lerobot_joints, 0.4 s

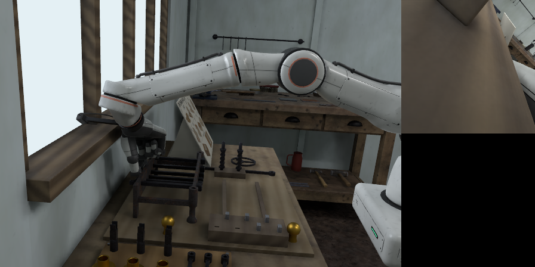R joints -8 63 45 -74 103 71, 792 -58 91, -9 -10 -99, 1 -100 9, 0, tips 24 51 154, 26 80 156, 9 63 89, -14 60 80, -31 59 72. Torso joints 511. Base. Camera 476 892 481, 15 -96 -26, -98 -17 5
{"j1.pos": -7.7, "j2.pos": 62.9, "j3.pos": 44.7, "j4.pos": -73.7, "j5.pos": 103.2, "j6.pos": 71.5, "grip.pos": 0, "thumb_x.pos": 24.0, "thumb_y.pos": 50.7, "thumb_z.pos": 154.0, "index_x.pos": 25.8, "index_y.pos": 80.3, "index_z.pos": 156.3, "middle_x.pos": 9.3, "middle_y.pos": 63.5, "middle_z.pos": 89.3, "ring_x.pos": -14.5, "ring_y.pos": 59.9, "ring_z.pos": 79.6, "little_x.pos": -31.1, "little_y.pos": 59.5, "little_z.pos": 72.0, "t1.pos": 511.0, "forward.pos": 0.0, "left.pos": 0.0, "turn_left.pos": 0.0}

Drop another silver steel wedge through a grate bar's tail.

{"j1.pos": -7.7, "j2.pos": 63.6, "j3.pos": 44.4, "j4.pos": -73.5, "j5.pos": 102.6, "j6.pos": 72.1, "grip.pos": 0, "thumb_x.pos": 25.5, "thumb_y.pos": 58.2, "thumb_z.pos": 151.0, "index_x.pos": 27.3, "index_y.pos": 73.3, "index_z.pos": 153.3, "middle_x.pos": 9.3, "middle_y.pos": 63.0, "middle_z.pos": 89.6, "ring_x.pos": -14.8, "ring_y.pos": 60.3, "ring_z.pos": 79.4, "little_x.pos": -30.4, "little_y.pos": 59.1, "little_z.pos": 72.3, "t1.pos": 511.0, "forward.pos": -0.1, "left.pos": 0.0, "turn_left.pos": 0.0}
